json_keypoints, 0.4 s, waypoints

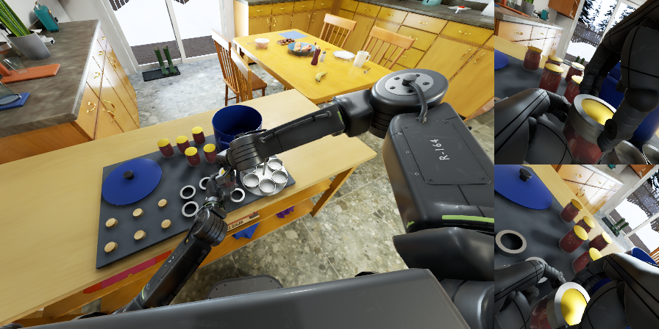R 458 18 125, 0 -2 -100, 85 53 -1, 49, tips 13 8 104, 20 69 105, 5 70 105, -8 36 47, -19 35 42. L 458 18 82, 62 -64 -46, -72 -70 0, 53, tips 12 -6 105, 20 -71 105, 6 -72 105, -8 -35 49, -18 -34 44. Base. Camera 128 -9 583, 61 -8 -79, -12 -99 0
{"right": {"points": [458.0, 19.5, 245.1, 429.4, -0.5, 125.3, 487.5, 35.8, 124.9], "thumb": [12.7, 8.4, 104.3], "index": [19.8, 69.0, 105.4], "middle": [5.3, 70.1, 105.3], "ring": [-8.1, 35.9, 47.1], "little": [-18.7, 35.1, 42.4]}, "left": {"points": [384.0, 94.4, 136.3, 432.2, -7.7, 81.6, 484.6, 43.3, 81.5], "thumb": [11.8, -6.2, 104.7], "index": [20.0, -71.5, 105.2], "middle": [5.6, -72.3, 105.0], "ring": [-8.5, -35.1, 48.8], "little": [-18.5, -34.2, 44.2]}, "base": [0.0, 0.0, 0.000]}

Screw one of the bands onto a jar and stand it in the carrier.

{"right": {"points": [456.9, 16.8, 249.1, 453.2, -9.4, 129.0, 465.2, 42.7, 129.2], "thumb": [16.0, 46.8, 93.1], "index": [17.1, 48.8, 101.5], "middle": [4.9, 49.6, 99.4], "ring": [-8.1, 35.1, 47.7], "little": [-17.8, 34.5, 43.1]}, "left": {"points": [426.3, 120.9, 138.1, 419.7, 6.4, 83.3, 499.0, 32.2, 83.3], "thumb": [12.8, -0.5, 104.7], "index": [19.9, -76.7, 105.4], "middle": [5.6, -76.3, 105.0], "ring": [-8.4, -33.0, 53.1], "little": [-18.6, -34.1, 48.2]}, "base": [0.0, -0.1, 0.000]}
